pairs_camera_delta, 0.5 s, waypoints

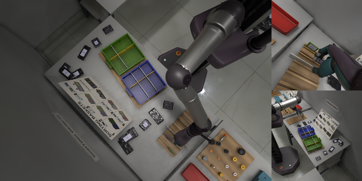R 272 294 1093, 0 16 99, -71 69 -12, 20, tips 15 29 124, 24 64 125, 6 65 125, -10 41 66, -21 39 59. Base. Camera 1972, 0 -16 -99

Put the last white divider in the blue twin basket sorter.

position x=-1 y=+7 z=+40 grip=-1 thumb thumb_x=+0 thumb_y=+0 thumb_z=+0 index index_x=+0 index_y=+1 index_z=+0 middle middle_x=+0 middle_y=+0 middle_z=+0 ring ring_x=+0 ring_y=+0 ring_z=+0 little little_x=+1 little_y=+0 little_z=-1 | base forward=+0 left=+0 turn_left=+0.0
